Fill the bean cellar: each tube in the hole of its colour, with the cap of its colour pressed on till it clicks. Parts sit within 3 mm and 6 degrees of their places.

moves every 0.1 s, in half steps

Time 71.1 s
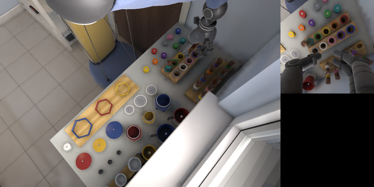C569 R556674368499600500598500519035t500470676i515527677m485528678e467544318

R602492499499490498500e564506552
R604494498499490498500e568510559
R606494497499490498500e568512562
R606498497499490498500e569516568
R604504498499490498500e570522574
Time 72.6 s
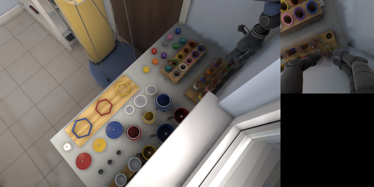C569 R607685366500600500594500535035t500471676i515527677m485528678e504560357

R498538501t500504500
R497534502t500504500i500497500m500496500e508526509
R498516501t500504500i500497500m500496500
R499504503t500504500i500497500m500496500
Rt500504500i500497500m500496500
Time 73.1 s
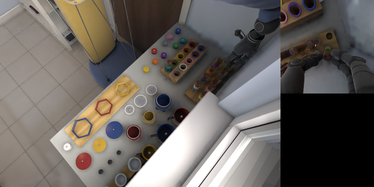C569 R607692366500600500594500535023t500477676i515522677m485522678e505564357

Rt500504500i500497500m500496500
Rt500499500i500497501m500501500
R498498501i500497501
R498494501i500496501
R498474501i500495500
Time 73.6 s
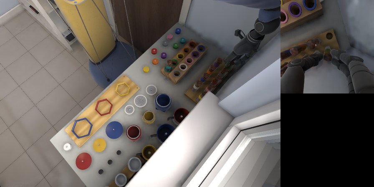C569 R607692366500600500594500535022t500476677i515518679m485523678e504564357

R499450503t500502499i500498499m500498499
R498422504t500507498i500496498m500495499
R494402506t500510497i500495497m500492498e492442498
R489390504t500501501i500498501m500498501e488434496
R474398507t500501502i500498501m500497501e479438485
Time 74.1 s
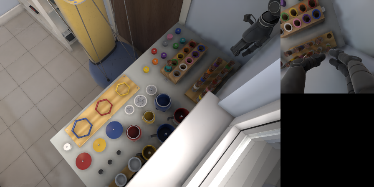C569 R605668366501600499594500535011t500482675i515513677m485518678e501549354

R442428512501504502500t500500502m500498501e460448456
R412458516501506502500t500503500i500496500m500495500e444462433
R395480519501508502500t500505500i500496500m500495500e437478426
R391494521501508502500i500496500m500495500e439490429
R390506522501508502500t500504500i500496500m500495500e438498432
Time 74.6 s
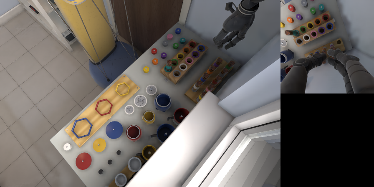C569 R580659370501600499596499529001t500487676i515509678m485512678e484537336

R391510524501508502500t500505500m500495500e442504439
R391518524502508503500m500496500e445510444
R392522523502508503500t500504499i500497499m500497499e448514448
R394532522501506502500t500508496i500493497m500493497e450520451
R398542521501506502500t500512494i500490496m500490496
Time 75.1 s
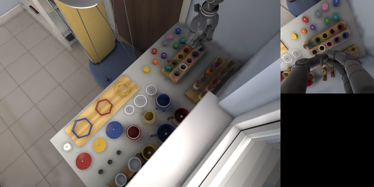C569 R551666376501600499597499523000t500493675i515505677m485505677e468538320

R407554521501506502500t500509496i500492497m500493497
R421562517501506502500t500502499i500498499m500499499
R449558512t500499500i500500501m500501500e487540482
R475548508501502502500i500500501e498530492
R491526505i500499500e500520496
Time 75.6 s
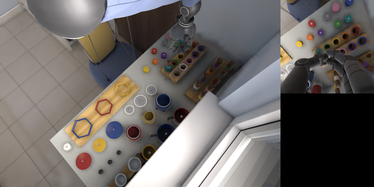C569 R536681379501600500598499519000t500492675i515505678m485506677e462548314

R498506504t500501500i500499499
hold
hold
R499498503
R504498502
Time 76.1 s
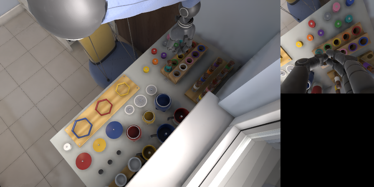C569 R536681379501600500598499519000t500492676i515505678m485506677e462549313

R519496500t500496501i500505501m500505501
R540492497498498501500t500486501i500515501m500515501
R567492490498494501500t500480501i500521501m500520501
R588492487500494500500t500484500i500518500m500517500e543502533
R598494485500494500500m500510500e550500540
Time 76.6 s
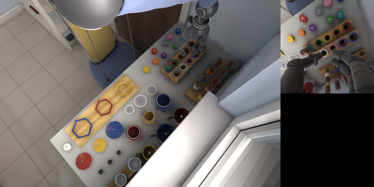C569 R550680376500600500598500522027t500474677i515524678m485524678e470549319

R600494484500492500500e557506548
R600496484499492498500e554510547
R600496484499494498500e558512554
R600498484499494498500e557514557
R600500484498494497500e561518563
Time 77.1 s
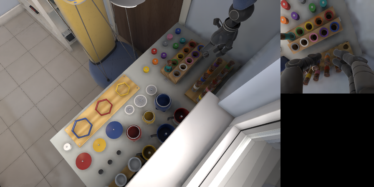C569 R580680370499600501596501529035t500471677i515528678m485528678e485550333

R602500483498494497500e563520570
R600500484499492498500
R594504486499492498500
R584508489498494497500
R554518493
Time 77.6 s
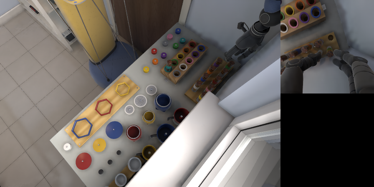C569 R606682366499600501594500535035t500471677i515528678m485528678e502557353

R522526498
R503518498
hold
hold
hold
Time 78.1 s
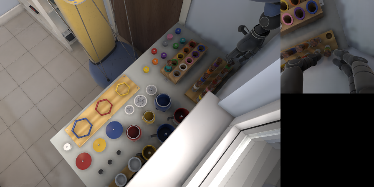C569 R607685366500600500594500535035t500471677i515528678m485528678e504560356

R498520504t500504500i500495500m500496500
R497538502t500505500m500495500
R497534502t500505500i500495500
R498516501t500505500i500495500m500495500e507512512
Rt500505500i500495500m500495500e507504512
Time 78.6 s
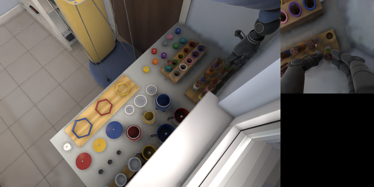C569 R607692366500600500594500535022t500477677i515522678m485522678e504564357

R498498504t500505500i500495500m500495500
Rt500501500i500499500m500499500
Rt500506497i500496498m500496498
Rt500511496i500492497m500492497
Rt500514494i500489496m500490496
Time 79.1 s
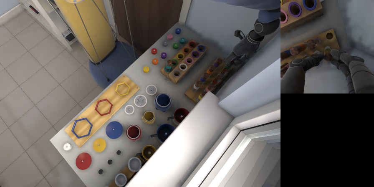C569 R607692365500600500594500535018t500480676i515520678m485521678e504564357

R499492503t500513495
R499474503498500501500i500489496m500489496
R498450504
R499420505
R497398502
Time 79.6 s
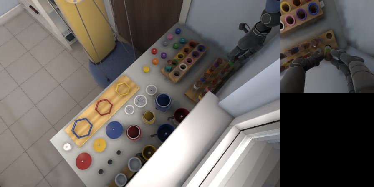C569 R607679366500600499594500535018t500480676i515520678m485520678e503557356

R489392504
R475400505
R444426512501504502500e460446461
R413456517501506502500e440458436
R393480520501508502500e438478428
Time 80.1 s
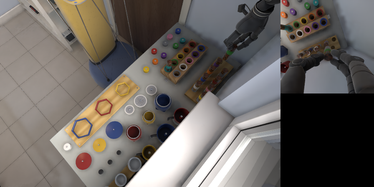C569 R592660369501600499595500532018t500480676i515520678m485520678e492541344

R390492519501508502500e439488429
R391504524501508502500e442500434
R391510524501508502500e442504439
R391518524501508502500e445510444
R392524523501506502500e448516448
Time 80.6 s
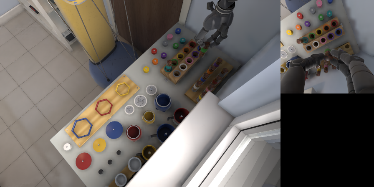C569 R562662374501600499597499525018t500480676i515520678m485520678e474538326

R394532522502506503500e453524453
R398540521502508503500e454528455
R407552521501508502500e463538462
R421562517e472544468
R446560511501502502500e487542482
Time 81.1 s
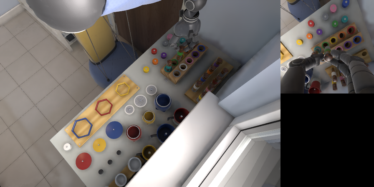C569 R538676378500600499598500519018t500480676i515520678m485520678e463545314

R474548507501502502500
R491524505
R498506504
hold
hold
R499498503
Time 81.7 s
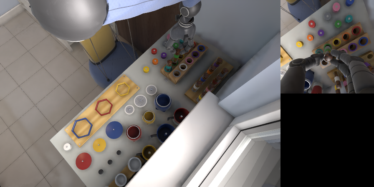C569 R536681379500600500598500519018t500480676i515520678m485520678e462550313

R499502503
R499520503
R499538503
R499542503
R499534503
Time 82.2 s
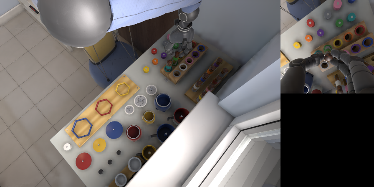C569 R535687379500600500598500519018t500480676i515520678m485520678e464555313

R499520503
R498510504
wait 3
Rt500506498i500494499m500495499
Rt500499500i500499500m500499500
Rt500499500i500501500m500501500
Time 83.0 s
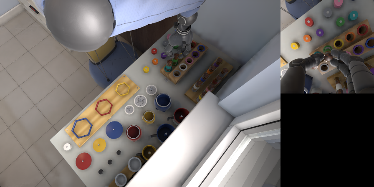C569 R535691379500600500598500519019t500479676i515520678m485521678e464558313

Rt500498500i500503500m500503500
Rt500497500i500504500m500504500
R499496503t500494500i500507500m500507500
R499480503t500494500m500505500e498484501
R502460503m500503500
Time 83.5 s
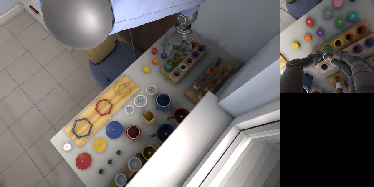C569 R535689379500600500598500519033t500472676i515527678m485528678e464556313

R502438503
R509426499
R535438488498498501500
R564460478498494501500e521474520
R584478473501494502500e533486527
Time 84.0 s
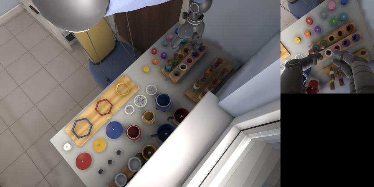C569 R545674375500600500598500521035t500471676i515528678m485528678e465546315

R591488469500494500500e540496532
R592494466499492498500e544504534
R592498466499492498500e545508536
R590504467499492498500e550516540
R591508469499492498500e553518545
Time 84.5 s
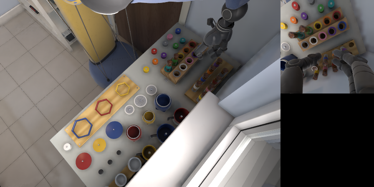C569 R571674365499600500596501528035t500471676i515528678m485528678e477546325

R593514468499494498500e556522550
R590520467499494498500
R586526469498492497500
R577534473496492498500
R552536483
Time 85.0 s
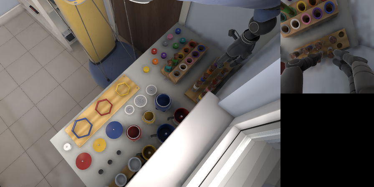C569 R594682356499600500594501535035t500471676i515528678m485528678e492554340

R530532491
R510518497
hold
R498498501
hold
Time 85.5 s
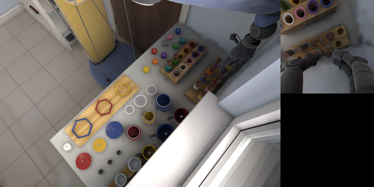C569 R596685355500600499594501534035t500471676i515528678m485528678e495558343

R500502504t500504500i500495500m500496500
R499518503t500505500i500494500m500495500
R498532501502498499500t500505500i500494500m500495500e506524506
R498530501t500505500i500494500m500495500
R499516503t500505500i500494500m500495500
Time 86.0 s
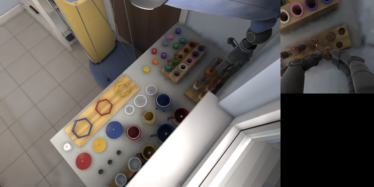C569 R596691355500600500594500535023t500477676i515522678m485523678e495561344

R499504503t500505500i500494500m500495500
Rt500502499i500498499m500498499
Rt500507497i500495498m500495498
Rt500512495i500491496m500491496
Rt500513495i500490496m500490497
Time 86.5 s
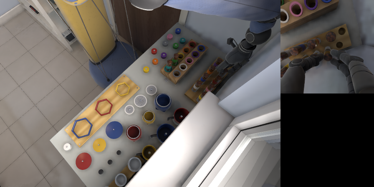C569 R597692355500600500594500535018t500479676i515518678m485520678e495562343

R499494503t500513495m500490497
R499476503
R499454503
R497424502t500511496i500492497m500491497
R493400504t500509497i500494498m500493498
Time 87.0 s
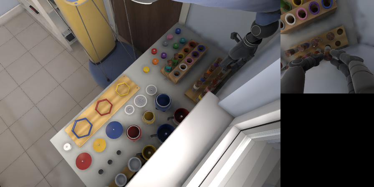C569 R596680355501600500594499535018t500479676i515518678m485520678e493556342

R483392506i500493498m500492498e483434491
R468400505t500511496i500492497m500491497e477434486
R449424505t500512496i500491497m500490497e464448470
R429454505t500513495i500490496m500489496
R409480508
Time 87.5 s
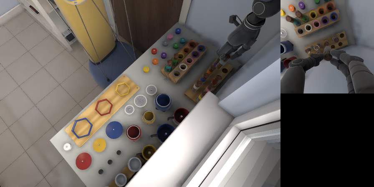C569 R583660356501600500594499535018t500479676i515518678m485520678e482539333

R396498509
R391512509e435498441
R393514508e439500448
R394520510e436508448
R397528511e442516453
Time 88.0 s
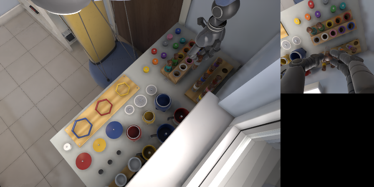C569 R553664357501600500594499535018t500479676i515518678m485520678e462537316

R403540509
R414548508
R440548505
R470542504
R489524504
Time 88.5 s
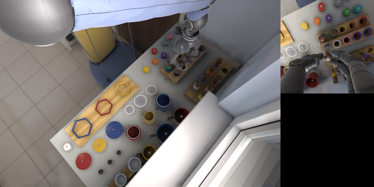C569 R537676358501600500594499535018t500479676i515518678m485520678e452544308

hold
hold
hold
hold
R502520499e509510504
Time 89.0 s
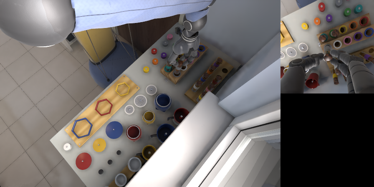C569 R537677358500600500594500535018t500479676i515518678m485520678e452545307

R502540499e514526503
R501542502
R499534503
R499522503
R499510503
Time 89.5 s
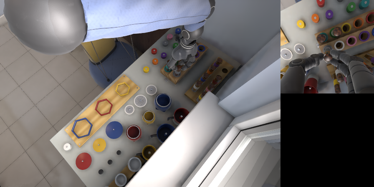C569 R537687358500600500594500535017t500479676i515518678m485520678e454551308

hold
hold
hold
R501498502
hold
R499498503
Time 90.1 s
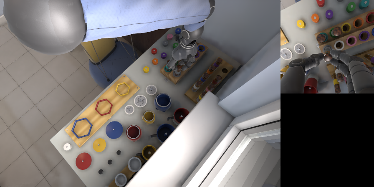C569 R537687358500600500594500535017t500479676i515518678m485520678e454551308

hold
Rt500508497i500495498m500494498
R500500504t500501500i500499500m500499500
R500502504500498500500t500499500i500501500m500501500
Rt500498500i500502500m500502500
Rt500497500i500504500m500504500
Rt500494500i500508500m500506500
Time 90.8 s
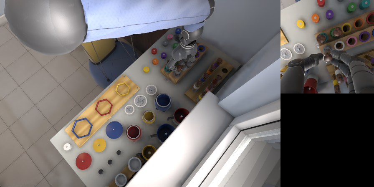C569 R537687358500600500593500536023t500476676i515521678m485523678e454552308

R499490503t500494500
R499472503t500496500
R499450503498502501500
R502428503
R514424501e497458507
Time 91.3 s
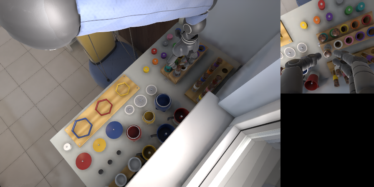C569 R537678358500600500594500535035t500471676i515528678m485528678e452546308

R543440490500500500500e515466517
R570466481e537486527
R589488477e553502534
R595502476e559512537
R594510478e563524539
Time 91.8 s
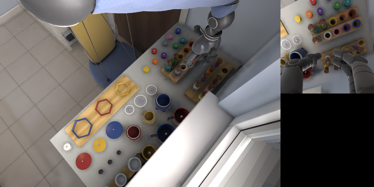C569 R556670352499600500594501535035t500471676i515528678m485528678e463542315

R593516477e566528544
R592524478e566532547
R587532478e568540550
R581542479e566548551
R565548484e555552544
